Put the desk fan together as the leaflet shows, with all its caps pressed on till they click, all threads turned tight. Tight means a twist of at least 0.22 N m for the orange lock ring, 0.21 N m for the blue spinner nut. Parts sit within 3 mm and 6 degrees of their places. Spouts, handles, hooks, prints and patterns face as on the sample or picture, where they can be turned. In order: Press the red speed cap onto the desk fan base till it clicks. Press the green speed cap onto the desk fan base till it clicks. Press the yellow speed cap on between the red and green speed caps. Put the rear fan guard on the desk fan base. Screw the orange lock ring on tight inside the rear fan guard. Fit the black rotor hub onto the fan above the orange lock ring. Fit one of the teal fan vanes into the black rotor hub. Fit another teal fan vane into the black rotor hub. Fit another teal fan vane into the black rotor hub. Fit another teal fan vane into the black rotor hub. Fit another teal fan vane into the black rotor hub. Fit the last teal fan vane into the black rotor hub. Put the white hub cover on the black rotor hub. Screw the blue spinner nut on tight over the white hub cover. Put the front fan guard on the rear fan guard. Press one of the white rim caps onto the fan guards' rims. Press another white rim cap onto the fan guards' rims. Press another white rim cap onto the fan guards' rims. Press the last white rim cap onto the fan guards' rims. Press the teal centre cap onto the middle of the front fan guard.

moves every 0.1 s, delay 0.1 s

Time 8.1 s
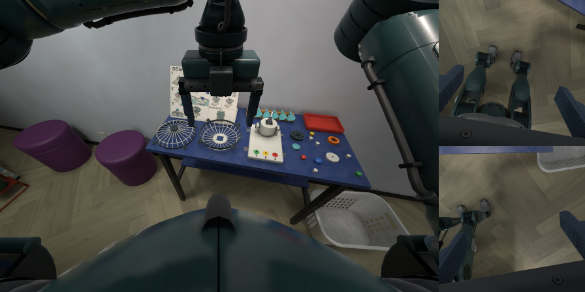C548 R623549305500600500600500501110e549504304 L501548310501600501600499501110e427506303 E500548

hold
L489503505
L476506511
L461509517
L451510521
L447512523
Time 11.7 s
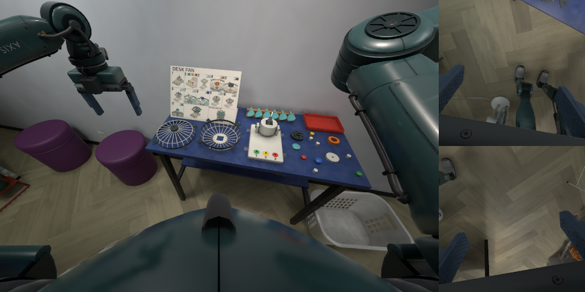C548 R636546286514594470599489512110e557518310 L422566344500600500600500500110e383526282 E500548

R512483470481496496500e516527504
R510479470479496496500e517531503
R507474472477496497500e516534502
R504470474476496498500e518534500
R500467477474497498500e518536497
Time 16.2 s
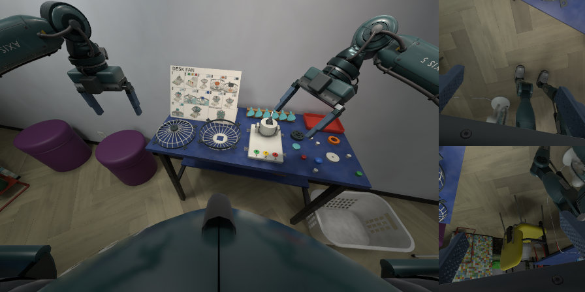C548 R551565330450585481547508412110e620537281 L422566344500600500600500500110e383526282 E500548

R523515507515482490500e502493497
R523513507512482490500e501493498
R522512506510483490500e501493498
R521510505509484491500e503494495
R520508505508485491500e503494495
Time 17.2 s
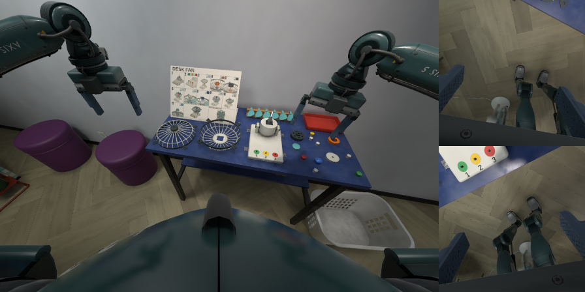C548 R574577336490599497591508459110e623531277 L422566344500600500600500500110e383526282 E500548

R511503502502492495500e501498498
R510502501501493495500e501498498
R508501501501495496500e501498498
R505501502501496497500
R503501501501497498500
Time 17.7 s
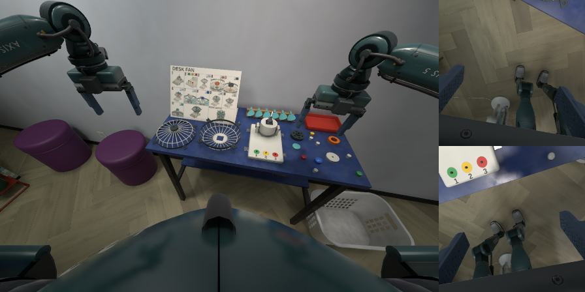C548 R579577337499600500596501472110e623529276 L422566344500600500600500500110e383526282 E500548

R502501500
hold
hold
hold
B504500498
B514499493
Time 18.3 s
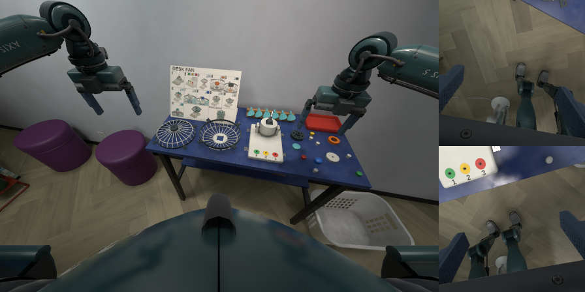C548 R580578337500600500597500474110e623529276 L422566344500600500600500500110e383526282 E500548

B527498487
B539497481
B549496477
B556495473
B560495471
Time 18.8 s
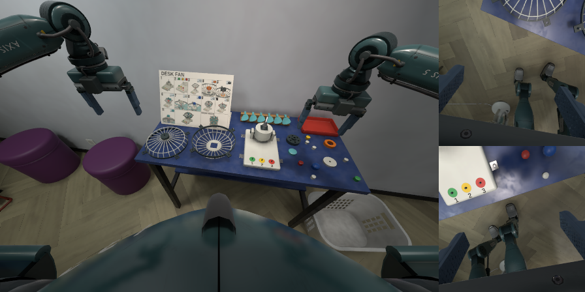C548 R580577337500600500597500474110e623529276 L423566344500600500600500500110e384526282 E500548

B561495471
B558495472
B553495474
B544496478
B533497484
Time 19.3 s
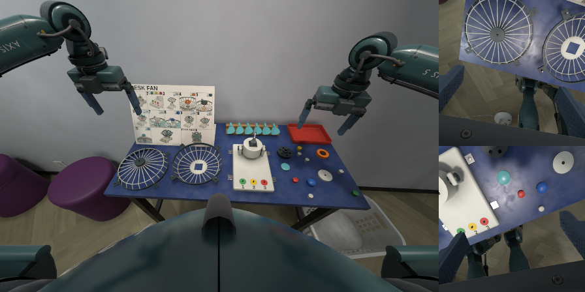C548 R580578337500600500597500474110e623529275 L423566344500600500600500500110e384526282 E500548

B521498490
hold
hold
hold
hold
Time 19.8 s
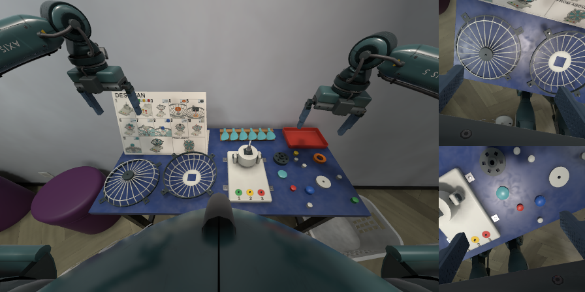C548 R580578337500600500597500474110e623529275 L422566344500600500600500500110e383526282 E500548

hold
hold
hold
R500511496500500500460
R500525492500500500460
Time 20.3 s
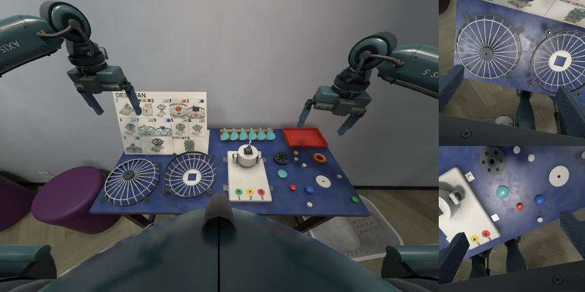C548 R580578337500600500597500474110e623529276 L422566344500600500600500500110e383526282 E500548

R499540488500500500460
R499549485500500500460
R499555483500500500460
R499556483500500500460
R499556482500500500466
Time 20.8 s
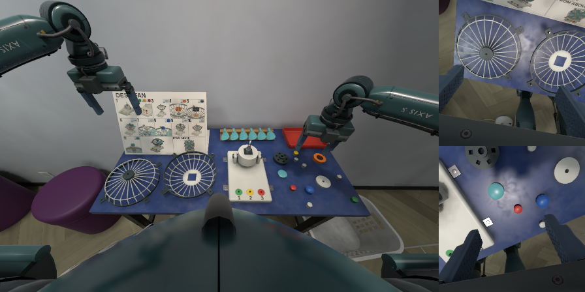C548 R580600330500600500597500474071e626537272 L422566344500600500600500500110e383526282 E500548

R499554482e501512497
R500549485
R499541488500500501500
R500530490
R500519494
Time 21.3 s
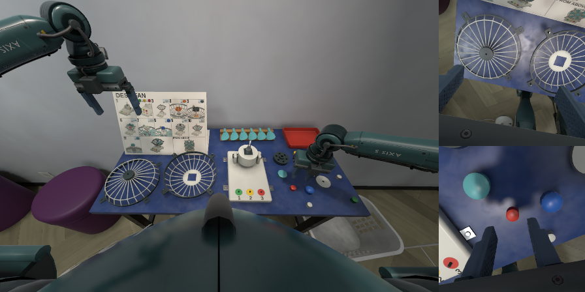C548 R579629322500600500597500474037e626545270 L422566344500600500600500500110e383526282 E500548

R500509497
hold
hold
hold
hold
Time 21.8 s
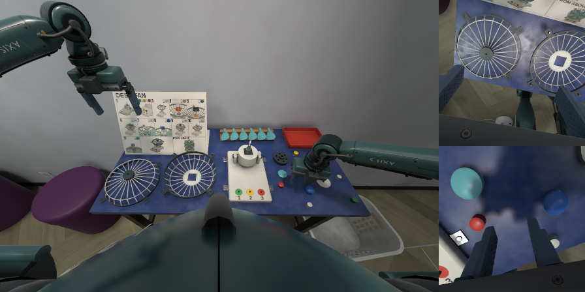C548 R579634320500600500597500474037e626546270 L422566344500600500600500500110e383526282 E500548

R494502502500510500500
R488505504500521500500
R481508506500531499500
R478509507500539499500
R479506506500537500500
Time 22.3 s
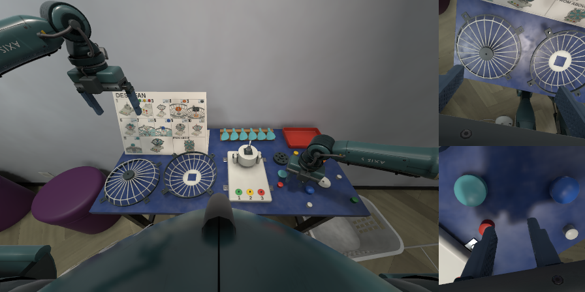C548 R574636321500600500585500448037e623549274 L422566344500600500600500500110e383526282 E500548

R483504505500530500500e490505513
R489508503500520500500
R494514502500511500500
R497517500500505500500
R499516500
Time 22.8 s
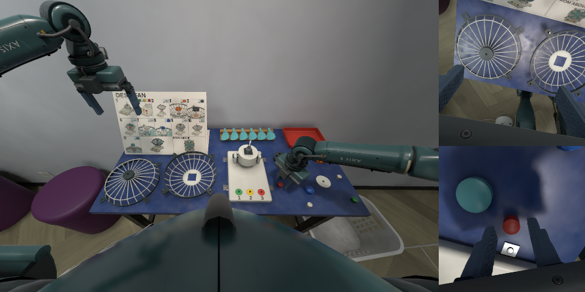C548 R566641324500600500551499414037e618553281 L422566344500600500600500500110e383526282 E500548

R500510500
hold
hold
hold
R500500500500500500462
hold
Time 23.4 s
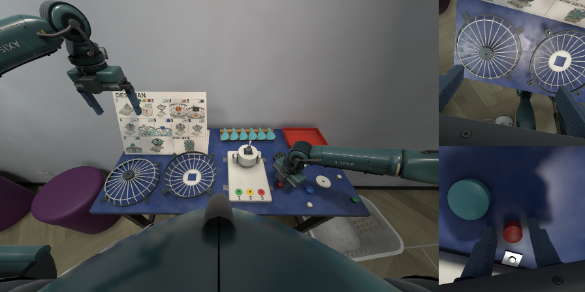C548 R566645324500600500550500413037e617555281 L422566344500600500600500500110e383526282 E500548

hold
hold
hold
hold
R500493500
